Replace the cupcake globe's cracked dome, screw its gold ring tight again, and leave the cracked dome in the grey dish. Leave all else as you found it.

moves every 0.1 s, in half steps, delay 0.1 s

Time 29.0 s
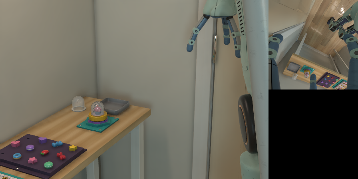C519 R561578563499600500453500412142t500418647i571541647m429541647e557497476

hold
B505500500
B517500500
B533500500
B546500499
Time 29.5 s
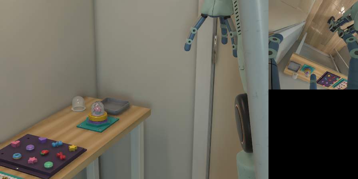C519 R558577564499600501453500412142t500418647i571541647m429541647e554497478

B552500499
B551499500
B544499500
B531500500
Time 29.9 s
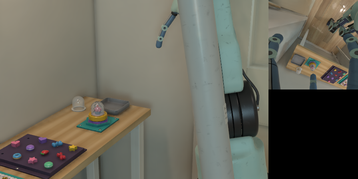C519 R537578575500600500453500412142t500418647i571541647m429541647e535497488

B514500500
hold
hold
hold
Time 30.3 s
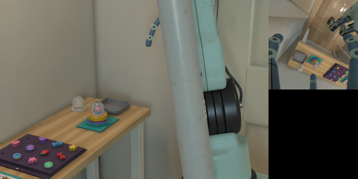C519 R533578578500600500453500412142t500418647i571541647m429541647e528497492

hold
hold
hold
R496502500500528500500t500503500i497498500m503498500
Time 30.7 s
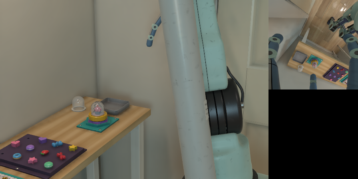C519 R533578578500600500453500412142t500418647i571541647m429541647e528497492

R489506500499558498500t500512500i490494500m510494500
R482510499499584498500i490494500m510494500
R473512498500600500500t500510499i491495499m509495499
R464516498500608500500t500506500i491495500m509495500
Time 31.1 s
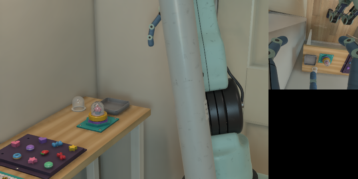C519 R530579578500600500417500444124t500430647i561535647m439535647e528497492

R457522496500610500500t500505500i490495500m510495500
R450526495502610499500t500505500i490494500m510494500
R444526495502610499500t500507500i490494500m510494500
R439528495503610501500t500508500i490494500m510494500
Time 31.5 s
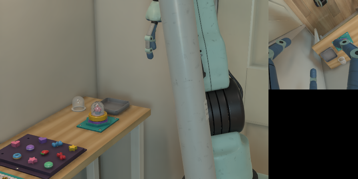C519 R520584577501600500403501523102t500437647i549528647m451528647e526497492

R439530495501610502500t500508500i496498500m504498500
R438530496501610502500t500508500i496498500m504498500
R438530498500608500500t500509500i496498500m504498500
R440530497500610500500t500509500
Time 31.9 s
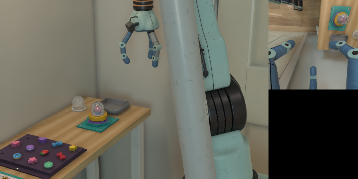C519 R506591576501600500452500588084t500447647i542524647m458525647e523498494

R439530495503610501500t500504500i490494499m510494499
R439532495503608501500t500503500i499499500m501499500
R439532495501608502500t500501500
R442534496501608502500i504502500m496502500
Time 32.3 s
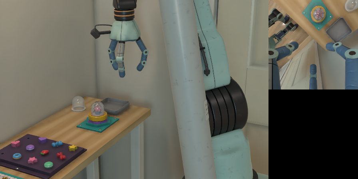C519 R493598574501600500533500595071t500454647i537521647m463521647e519501498

R445538497503610501500
R446540496503610501500
R450538495501608502500
R457538496501608502500
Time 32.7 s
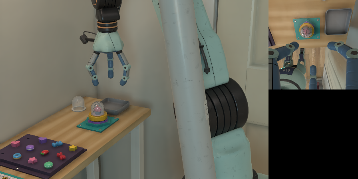C519 R480606573501600500592500540075t500454647i540523647m460523647e514504502

R464536498500610500500
R473530498500610500500
R478524498503608501500
R487518499503590501500
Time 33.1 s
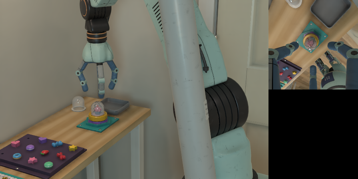C519 R473614573500600499591500459075t500454647i540523647m460523647e509507506

R491512499500570500500
R496506500500538500500
R500502500500512500500
hold
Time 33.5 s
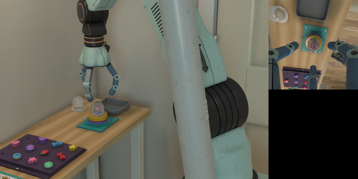C519 R471616573500600500566500425075t500454647i540523647m460523647e508508507

hold
R499518498t500505500i496498500m504498500
R500536496t500507499i492496499m508496499
R501550497t500504500i496498500m504498500
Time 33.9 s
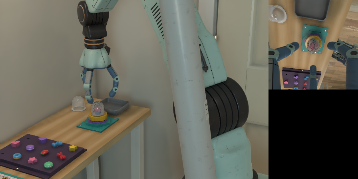C519 R471618572500600500566500425071t500457647i538522646m462522646e508509508

R500556500t500508498i491495498m509495498
R500552500t500500501i501500500m499500500
R500542500t500504501i497498501m503498501
R500530500t500503501i497499501m503499501
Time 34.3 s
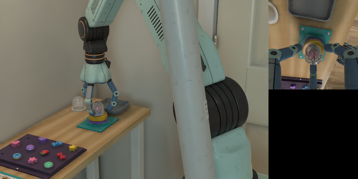C519 R471630572500600499566500425059t500462646i532518646m468518646e505512512

R500518500t500505500i496498501m504498501
R499508498t500502500i499500500m501499500
R499504498t500508498i490494497m509494497
Rt500516494i481488492m519489492
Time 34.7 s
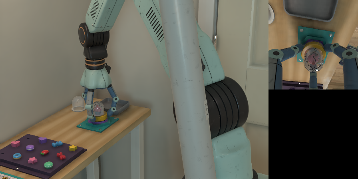C519 R471633572500600500566500425055t500465647i531518647m470518647e504514513

Rt500519493i476486490m523487490
R500500500500492500500t500518494i478487491m520488492
R500500500500450500500t500517494
R500500500500406500500i479486491m520489492
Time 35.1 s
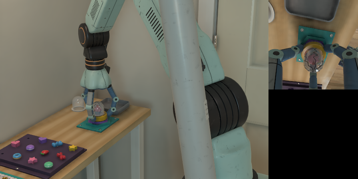C519 R471633572500600500571500430051t500467646i529518646m471516646e504514513

R500500500500386500500
R500500500500384500500t500516495i480486492
R500500500498382501500
R500500500498380501500
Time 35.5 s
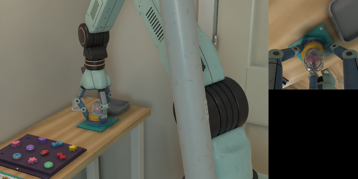C519 R471633572500600500600500508051t500467646i530518646m471517646e504514513

R500500500500382500500
R498500501500382500500
R498500501498382501500
R498500501498384501500
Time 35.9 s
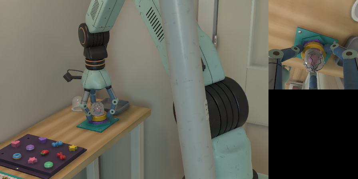C519 R471633572500600500556500583051t500467646i529518646m471517646e504514513

R498500501500382500500
R498500501500382500500i481486492m520490493
R498500501498382501500
R498500501498382501500
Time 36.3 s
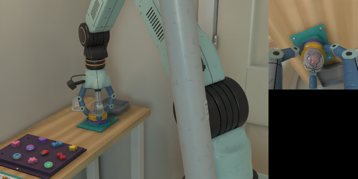C519 R472633572500600500471500596051t500467646i529518646m471516646e504514513

R498500501500380500500
R497500499500380500500
R497500499500382500500t500516495i482486493m520491493
R497500499500382500500
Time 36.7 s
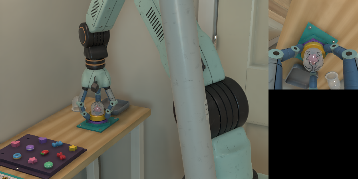C519 R472633572500600500407500536051t500466646i529517646m471516646e504514513

R499500498500382500500
R499500498500380500500
R499500498497380499500t500516495i482487493m518492494
R499500498497382499500t500515495
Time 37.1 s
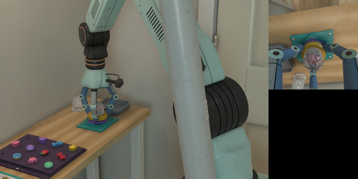C519 R471633572500600500413500450051t500466646i530517646m472517646e504514513

R499500498500382500500i482488493
R499500498500382500500t500512497i486491495m513494496
R500500500500380500500t500504499i495497499m504498499
R500500500498390501500t500499500i501501500m499500500
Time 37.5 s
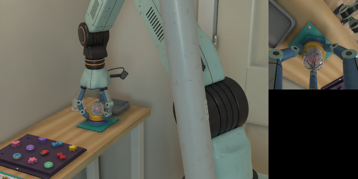C519 R471633572500600500485500401052t500466647i530517646m472517646e504514513

R500500500500432500500t500497500i502501500m497502500
R500500500500484500500t500496500i503502500m497502500
R500500500500546500500
R500500500500594500500m498501500
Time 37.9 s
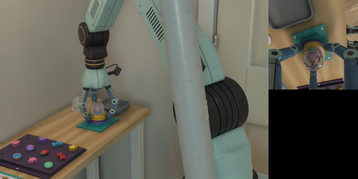C519 R471632572500600500520500402059t500462647i533519647m469519646e504514513

R500500500500614500500t500499500i501500500m498501500
R500500500500616500500
R500500500502616499500
R500500500502614499500
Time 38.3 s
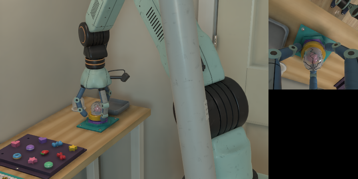C519 R471632572500600500439500421062t500461647i534519647m467520646e504514513

R500500500500616500500
R500500500500618500500
R500500500500616500500
R500500500500616500500
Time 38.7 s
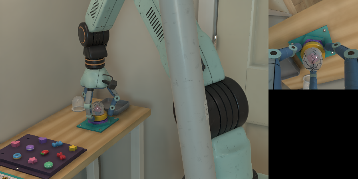C519 R471632572500600500400500496062t500461647i534519647m466520646e504514513

R500500500500616500500
R500502500500618500500
R500500500500616500500
R500500500500616500500
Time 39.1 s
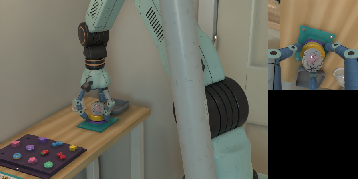C519 R471633572500600500434500575062t500461647i534519647m466520646e504514513

R500500500502616499500
R500500500502616499500
R500500500500616500500
R500500500500618500500
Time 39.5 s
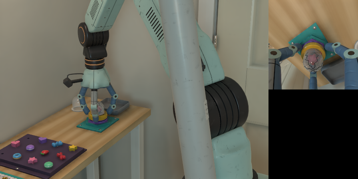C519 R471633572500600500516500599062t500461647i534519647m466520646e504514513

R500500500502618499500
R500500500502616499500
R500500500500616500500
R500500500501618502500
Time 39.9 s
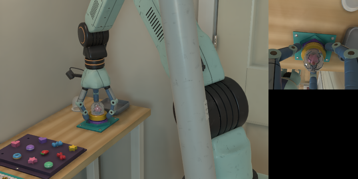C519 R471633572500600500587500550062t500461647i534519647m466520646e504514513

R500500500502614499500
R502500499502616499500
R500500500500618500500
R500500500500610500500t500505500i495498500m504498500
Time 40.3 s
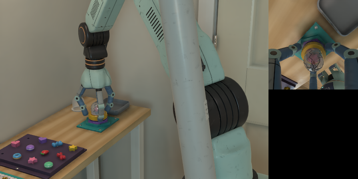C519 R471633572500600500594500465062t500461647i534519647m466520646e504514513

R500500500500576500500
R500500500500540500500t500505500m504498500
R500500500500516500500t500504500i500501500m500499500
Rt500509497i488494496m510493497
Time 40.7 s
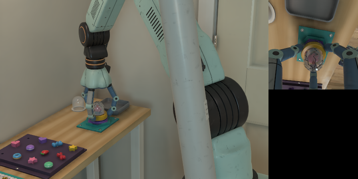C519 R471633572500600500566500425055t500465647i532518647m469518646e504514513

Rt500517494i477487491m521487492
Rt500521492i472484487m526485488
Rt500519493i474486489m524486490
Rt500518494i476487490m522488491
Rt500517494i477488491m521489491
R501498497t500516494i478489491m520490492
Rt500515495i479489492
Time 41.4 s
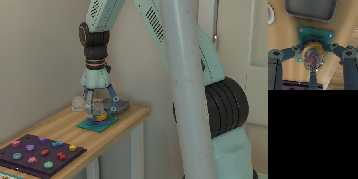C519 R471633572500600500566500425051t500467646i530517646m471517646e504514513

hold
Rm519490493
hold
R500500500500472500500
R500500500500426500500
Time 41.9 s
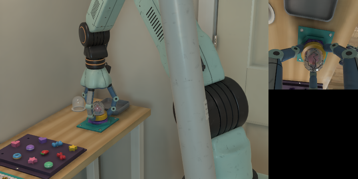C519 R471632572500600500568500427051t500467646i530517646m471517646e504514513

R500498500500394500500
R502498499500384500500
R502498499500382500500
R500498500500382500500i480489492m520491492
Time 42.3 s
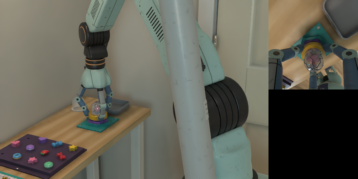C519 R471632572500600500600500497051t500467646i530517646m470517646e504513513

R500500500500382500500
R500500500499382498500t500514495
R500498500497382499500
R500498500498382501500
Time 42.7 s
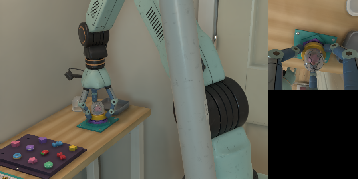C519 R471632572500600500565500576051t500467646i530517646m471517646e504513513

R500500500500384500500
R500500500500384500500
R500500500498380501500
R500498500498382501500
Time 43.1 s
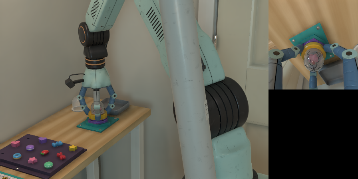C519 R472632572500600500482500598051t500467646i530517646m470517646e504513513

R498498501500380500500
R498500501500382500500t500515495i479489492m521491492
R499500498500382500500
R499500498498382501500
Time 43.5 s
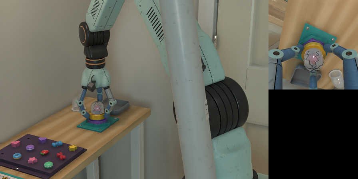C519 R472632572500600500412500547051t500467646i530517646m470517646e504513513

R497500499497380499500
R497500499500382500500
R499500498500382500500
R499500498500382500500
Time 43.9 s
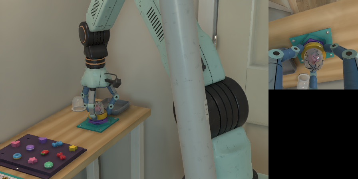C519 R472632572500600500408500460051t500467646i530517646m470517646e504513513

R499500498500380500500
R499500498498382501500m522492492
R499500498497384499500t500508498i489494497m511496497
R499500498500382500500t500499500i499500500m500499500
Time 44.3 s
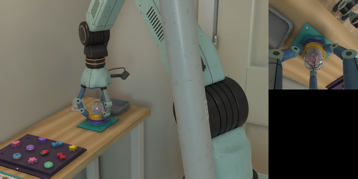C519 R471632572500600500475500403051t500467646i530517646m471517646e504513513

R499500498500410500500t500498500i502501500m498501500
R501498497500456500500t500496500i503502500m496502500
R500500500500514500500
R500500500500570500500m499501500
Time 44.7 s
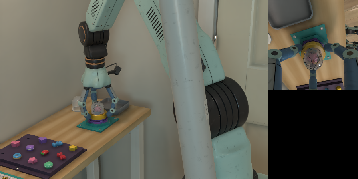C519 R471632572500600500524500403058t500463646i532518647m468518646e504513513

R500500500500602500500t500499500
R500500500500612500500t500499500m500501500
R500500500500614500500t500499500m499501500
R500500500500616500500t500499500i501501500
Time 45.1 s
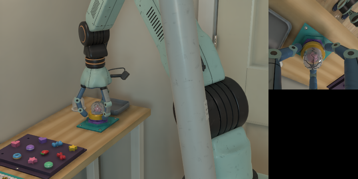C519 R471632572500600500452500412061t500462646i533519647m467519646e504513513

R500500500500616500500
R500500500500614500500
R500500500500612500500
R500500500500612500500
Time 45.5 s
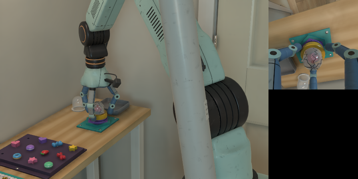C519 R471632572500600500402500481063t500461646i534520647m466520646e504513513

R500500500500612500500
R500500500500614500500
R500500500499614498500
R500500500499612498500
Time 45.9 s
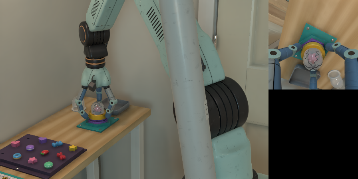C519 R471632572500600500421500562063t500461646i534520647m466520646e504513513

R500500500502614499500
R500500500502614499500
R500500500500614500500
R500500500500614500500
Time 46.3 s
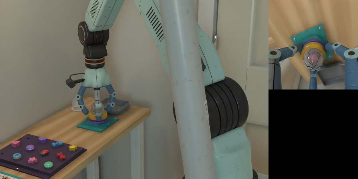C519 R471632572500600500496500600063t500461646i534520647m466520646e504513513

R500500500502614499500
R500500500502612499500
R500500500501612502500
R500500500501614502500
